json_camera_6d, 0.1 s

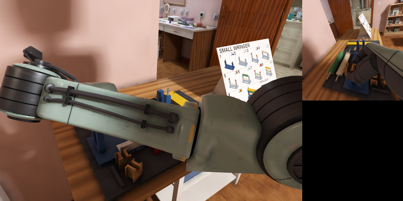R -158 17 524, -38 32 87, 86 -22 46, 14, tips 19 32 149, 21 76 150, 8 54 76, -13 51 67. Base. Camera 474, 2 -86 -51
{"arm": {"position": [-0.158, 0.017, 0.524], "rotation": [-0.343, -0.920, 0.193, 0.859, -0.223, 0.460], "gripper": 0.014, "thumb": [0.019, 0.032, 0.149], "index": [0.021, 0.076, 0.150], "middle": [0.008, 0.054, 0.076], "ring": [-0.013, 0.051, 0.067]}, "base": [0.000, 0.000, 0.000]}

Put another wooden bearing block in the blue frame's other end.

{"arm": {"position": [-0.158, 0.019, 0.525], "rotation": [-0.343, -0.919, 0.193, 0.859, -0.223, 0.461], "gripper": 0.000, "thumb": [0.021, 0.051, 0.144], "index": [0.024, 0.057, 0.144], "middle": [0.008, 0.054, 0.076], "ring": [-0.013, 0.051, 0.067]}, "base": [0.000, 0.000, 0.000]}
